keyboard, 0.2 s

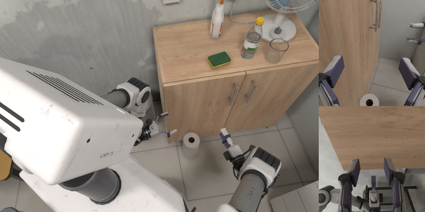R 243 1044 447, -35 0 94, 0 100 0, 45. L -4 1043 519, 92 0 39, 39 0 -92, 96. Camera 1664, -6 86 51, 100 7 0

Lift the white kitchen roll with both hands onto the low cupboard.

R> f18 L> f18
